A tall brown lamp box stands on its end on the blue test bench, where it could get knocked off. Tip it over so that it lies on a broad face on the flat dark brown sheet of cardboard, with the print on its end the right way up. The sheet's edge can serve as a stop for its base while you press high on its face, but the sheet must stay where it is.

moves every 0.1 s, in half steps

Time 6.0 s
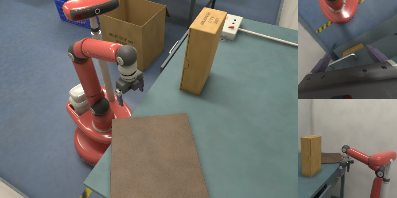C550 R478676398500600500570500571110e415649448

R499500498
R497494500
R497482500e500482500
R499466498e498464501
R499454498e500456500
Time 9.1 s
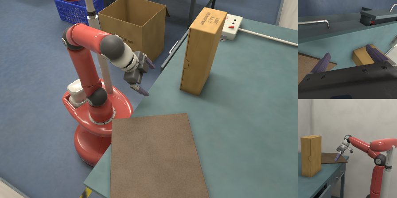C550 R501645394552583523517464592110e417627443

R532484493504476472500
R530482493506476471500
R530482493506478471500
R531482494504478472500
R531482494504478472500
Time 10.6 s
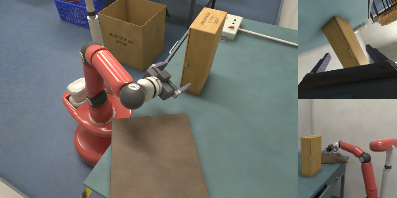C550 R526631388566525571433476570110e440631420

R525482494505476474500
R524482495505476474500
R522480493506478471500
R521482494506478471500
R519484496505480474500e527528450
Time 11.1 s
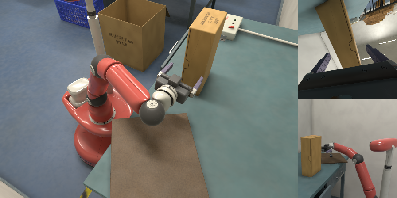C550 R533626387552506585415493553110e452637408

R515486496504484479500e518526454
R506488495502490486500e513520468
R503494498501494492500e510512480
R500496500
hold
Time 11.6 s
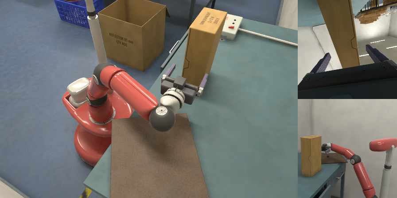C550 R535624386546500589411500546110e454642401

hold
hold
hold
R496498501
R496496501
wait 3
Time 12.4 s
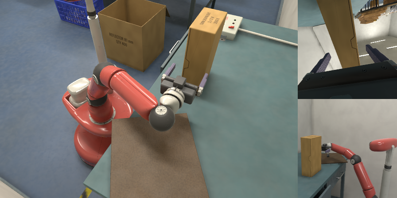C550 R535624386546500589411500546110e454641401

R508500511500500500493
R520500527e498498504
R529498548
R530498557500502500493
R530498560
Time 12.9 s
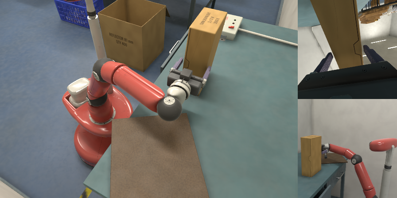C550 R542624397547500588412500547096e454640405

R527500552500500500500
R516500535
R507498520
R500498510
R500498503500500500497
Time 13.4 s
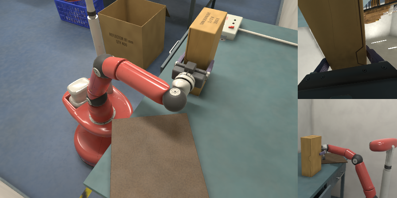C550 R546625404547500588412500547096e454638409

hold
R497498500500500500493
hold
R497498500500500500493
hold
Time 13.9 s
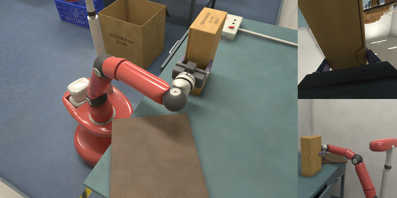C550 R546624404547500588412500547086e454638409

R497496500
R497488500
R496476501
R496466501
R496466501
R497476500
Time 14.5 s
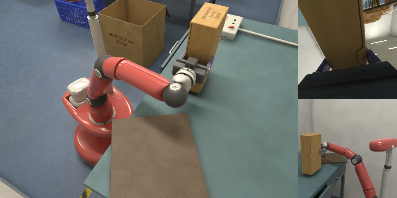C550 R546619404547501588412500547086e455639408

hold
hold
hold
R485496494502506499500
R474496485503512498500
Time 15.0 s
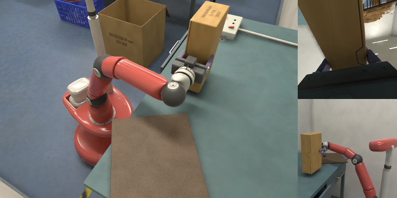C550 R545618403549500587413500549086e453638409

R451494472502522499500
R437494460500530500500
R430492453502536499500
R434492452503536500500
R436494451504536502500
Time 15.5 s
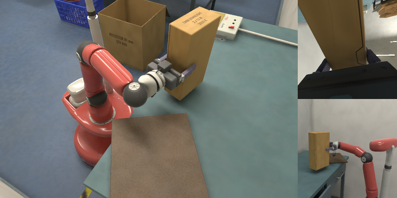C550 R528617391573500568432499573086e437630421

R438494451505536504500
R442494449507536502500
R443494448507536502500
R448494444510536503500
R450494443511534504500
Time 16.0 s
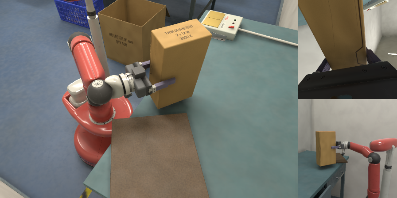C550 R513616377592500539461490592086e426627433

R453494440514532505500
R456494438518532504500
R459496436521530502500
R461498434524528502500
R465502434527524502500
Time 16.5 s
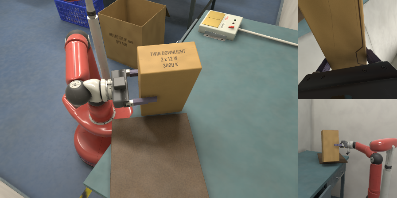C550 R502616359599500511490471595086e422627437

R470508433531520502500
R478516434533514500500
R486522441534510499500
R492522446537506500500
R496522451537502500500
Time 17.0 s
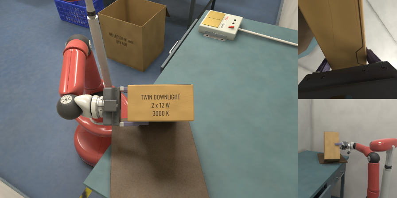C550 R498622342600501501500441580086e425628429

R500520453534500499500
R504518455536500501500
R506518458534502505500
R508518461533502508500
R511518464533502510500
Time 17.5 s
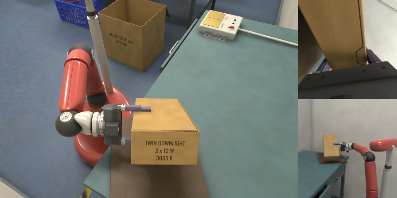C550 R500628330600506501504417556086e429630417

R512518466534502512500
R510520467532504513500
R508520471532506513500
R508522474531506514500
R508522477531506514500
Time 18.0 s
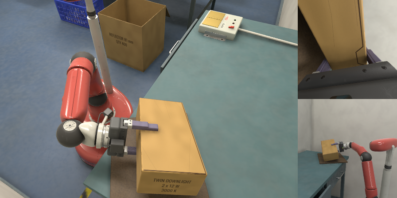C550 R503635321598520501519405526086e433633408

R504522479529508516500
R501520484528508514500
R499518488521508512500
R500514493517506510500
R499508496512504506500
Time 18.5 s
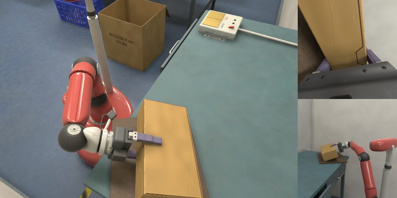C550 R503641317594533500533406503086e435636403

R499504498507502502500
hold
R498496501500500500500
hold
hold
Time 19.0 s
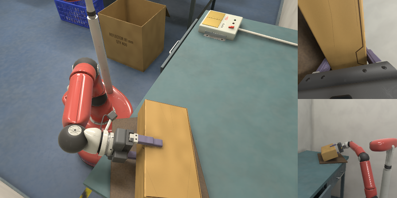C550 R503642317594534501534406500086e436636402

hold
hold
R500496503
hold
hold
R498496504
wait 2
R503502500500500507524
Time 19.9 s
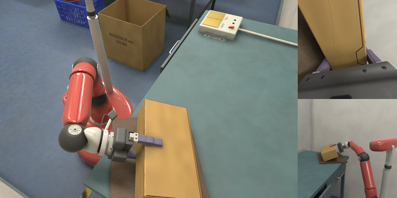C550 R503641317594534501534406500086e435636402

R504506499501500514500
R504510499501500522500
R500512500499500526500
R488514501498500524500
R472512503499500518500
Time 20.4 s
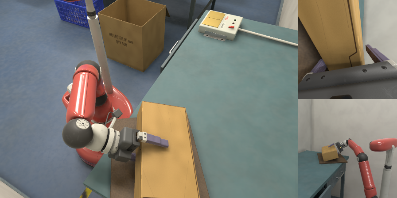C550 R503645317586552501552414500110e438638400

R454506502
R438500501500500503500
R426498501
R420496500
R414492499
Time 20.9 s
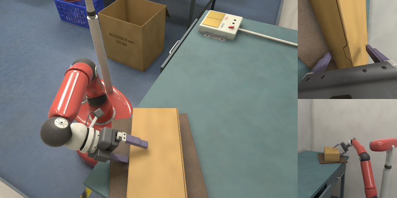C550 R486645317583555500555417501110e433636401

R413490500
R418482501
R428476501
R447476500
R466480501
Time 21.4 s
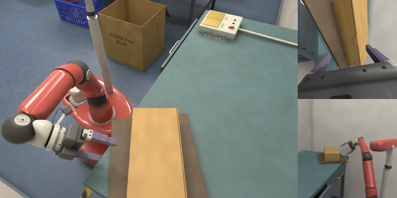C550 R466641317583555500555417501110e427637398

R484490502
hold
hold
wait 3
R502496503
hold
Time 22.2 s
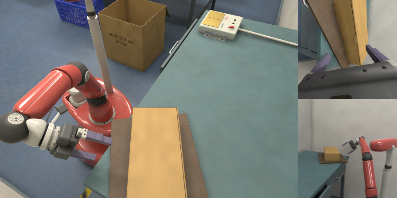C550 R464640317583555501555417500110e426637398

hold
hold
hold
hold
hold
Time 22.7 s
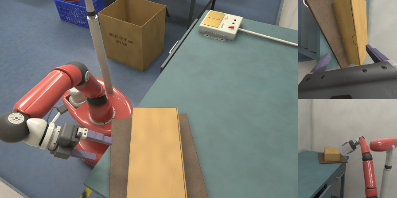C550 R465639317583555501555417501110e426637398

hold
hold
hold
hold
hold
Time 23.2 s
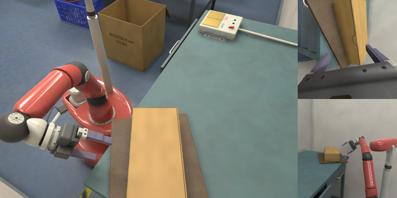C550 R465639317583555501555417501110e426637398

done
